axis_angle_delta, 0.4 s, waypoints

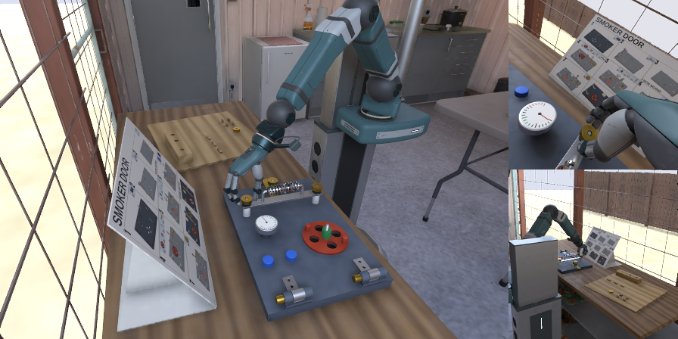R 325 -594 85, 23 -3 -97, 11 -99 6, 32, tips 15 23 124, 23 70 126, 7 70 125. Base. Camera 943 -788 581, -80 28 -53, 32 95 1

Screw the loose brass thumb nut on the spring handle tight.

position: 0.3 0.1 0.0; rotation: -0.21 0.60 0.77 35.1; gripper: 3.1; thumb: 0.0 0.0 0.0; index: 0.0 0.0 0.0; middle: 0.0 0.1 0.0
base: 0.0 0.0 0.0
